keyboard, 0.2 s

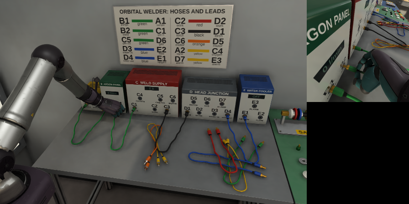R -225 731 1088, 9 90 42, 98 0 -21, 0, tips 17 36 107, 19 55 109, 7 45 66, -10 42 59, -21 41 53. Base. Camera 761, -3 53 85, 100 5 0

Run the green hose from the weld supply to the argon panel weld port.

> w2 thumb 0 1 -1 index 1 -1 0
